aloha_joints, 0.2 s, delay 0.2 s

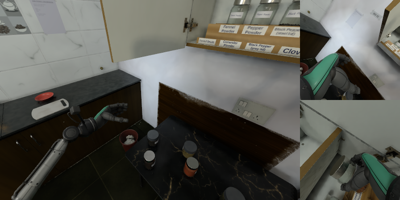R joints 33 55 48 93 4 -57 96, 315 -798 1592, 89 -43 16, -43 -90 1, 73, tips 15 2 125, 21 90 126, 4 90 126, -13 90 122, -28 90 109. L joints 0 30 -7 110 83 -33 34, 495 116 1166, 18 -97 -15, -98 -18 0, 91, tips 15 6 124, 21 -100 125, 4 -100 125, -13 -100 122, -28 -99 105. Torso joints 453. Base. Head 0 36. Camera 89 -1 1528, 81 0 -58, 0 -100 0
[0.007, 0.531, -0.122, 1.925, 1.457, -0.581, 0.601, 0.94, 0.015, 0.006, 0.124, 0.021, -0.100, 0.125, 0.004, -0.100, 0.125, -0.013, -0.100, 0.122, -0.028, -0.099, 0.105, 0.580, 0.957, 0.834, 1.631, 0.078, -0.989, 1.679, 0.76, 0.015, 0.002, 0.125, 0.021, 0.090, 0.126, 0.004, 0.090, 0.126, -0.013, 0.090, 0.122, -0.028, 0.090, 0.109, 0.453, 0.000, 0.000, 0.000, -0.001, 0.620]

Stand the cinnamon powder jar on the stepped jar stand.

[0.006, 0.531, -0.121, 1.925, 1.461, -0.581, 0.598, 0.94, 0.016, 0.007, 0.124, 0.021, -0.100, 0.125, 0.004, -0.099, 0.125, -0.013, -0.100, 0.122, -0.028, -0.100, 0.105, 0.622, 0.987, 0.768, 1.539, 0.056, -0.933, 1.713, 0.61, 0.017, 0.046, 0.119, 0.020, 0.064, 0.124, 0.004, 0.079, 0.125, -0.012, 0.082, 0.121, -0.028, 0.090, 0.109, 0.453, 0.000, 0.000, 0.000, -0.001, 0.619]
